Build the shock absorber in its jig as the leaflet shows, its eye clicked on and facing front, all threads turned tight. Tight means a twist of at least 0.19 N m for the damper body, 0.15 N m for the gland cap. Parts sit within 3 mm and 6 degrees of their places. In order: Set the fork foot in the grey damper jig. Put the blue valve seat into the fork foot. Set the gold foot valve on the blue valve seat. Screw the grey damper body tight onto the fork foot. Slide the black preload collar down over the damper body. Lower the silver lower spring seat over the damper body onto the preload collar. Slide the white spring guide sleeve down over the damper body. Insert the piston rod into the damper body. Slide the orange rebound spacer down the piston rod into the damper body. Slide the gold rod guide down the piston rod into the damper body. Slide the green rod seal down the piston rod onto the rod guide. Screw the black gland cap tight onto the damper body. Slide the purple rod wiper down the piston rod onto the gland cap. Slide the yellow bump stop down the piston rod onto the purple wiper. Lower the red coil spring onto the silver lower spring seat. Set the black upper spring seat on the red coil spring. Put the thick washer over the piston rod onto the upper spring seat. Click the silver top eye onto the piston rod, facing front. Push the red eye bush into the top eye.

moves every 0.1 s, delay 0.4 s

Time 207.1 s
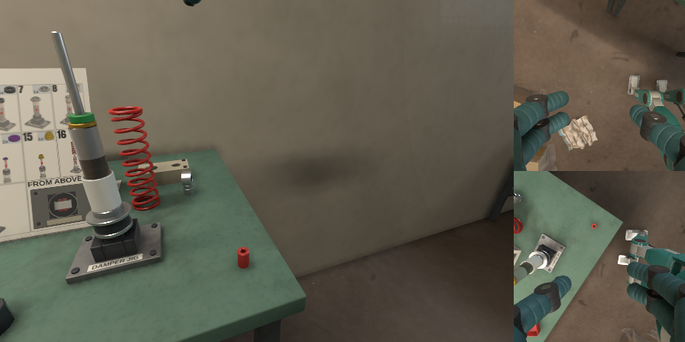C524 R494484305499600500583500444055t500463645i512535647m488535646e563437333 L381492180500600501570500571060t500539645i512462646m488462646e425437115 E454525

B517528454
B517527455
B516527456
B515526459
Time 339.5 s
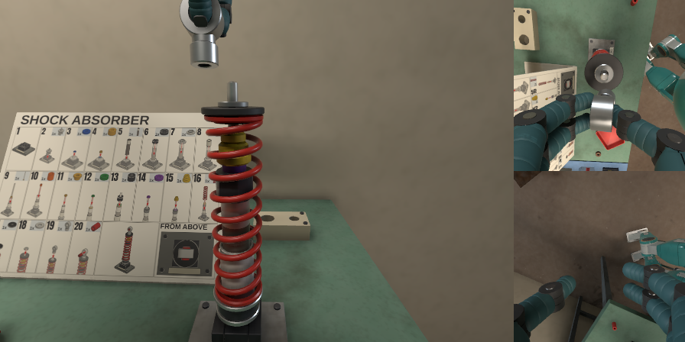C516 R590495209499600500413499451046t500468645i512531646m488531647e595444136 L489482308500600500499500400008t500513644i512488646m488488646e420445329 E546517

L510504498507502501500
L506505499504501500500
L502505499502500500500
L500505499
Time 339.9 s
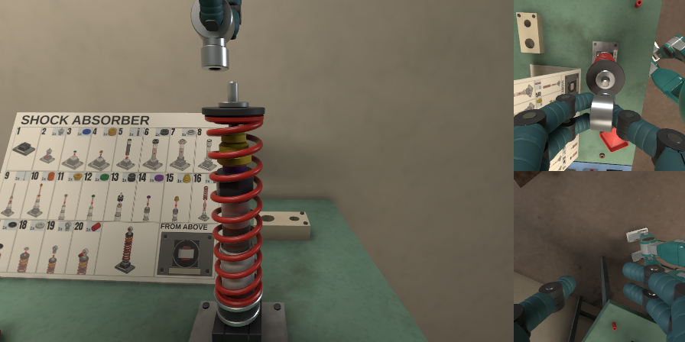C517 R590496209499600500413499451046t500468645i512531646m488531647e595444136 L492483308499600506497506400008t500513644i512488646m488488646e424445330 E546517

L500505500
L500505500i500519491
L500503500
hold
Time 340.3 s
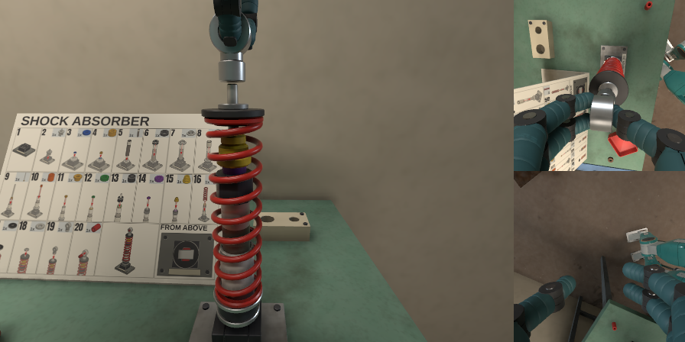C517 R590496209499600500413499451046t500468645i512531646m488531647e595444136 L495485307499599513496513401008t500513644i512488646m488488646e430445331 E546517

hold
L500501500t500477489i500522489m500520491
L500504500t500469482i500528484m500527486
L500506500t500468480i500529483m500527485
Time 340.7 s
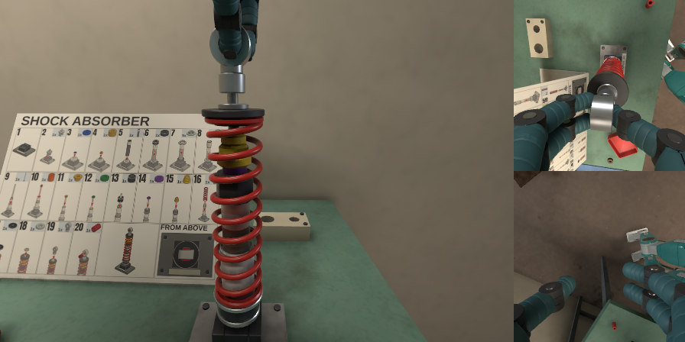C516 R590496209499600500413499451046t500468645i512531646m488531647e595444136 L495487307499599513496513401008t500513644i512488646m488488646e430445331 E546517

L500506500i500530483m500528485
L500505500
L500506500
hold
